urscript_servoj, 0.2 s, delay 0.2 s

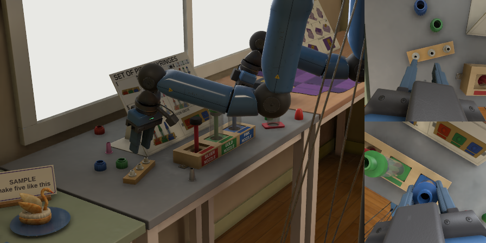R joints -25 -8 118 6 -87 -15, 416 -36 984, 31 26 -92, 65 -76 1, 45. L joints 29 1 105 11 -92 -33, 464 379 964, 30 -4 -95, -10 -99 1, 34. Torso joints 817. Base. Camera -575 1489 1554, 59 -74 -33, -79 -61 -3
servoj([-0.4279, -0.1480, 2.0599, 0.1052, -1.5125, -0.2608]) # right
rq_move(133) # right
servoj([0.5012, 0.0261, 1.8377, 0.1858, -1.6116, -0.5700]) # left
rq_move(162) # left
set_torso([0.817])
set_base([0.000, 0.000, 0.0000])

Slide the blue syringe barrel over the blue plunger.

servoj([-0.4237, -0.1485, 2.0597, 0.1136, -1.5150, -0.2620]) # right
rq_move(84) # right
servoj([0.5012, 0.0264, 1.8397, 0.1858, -1.6137, -0.5695]) # left
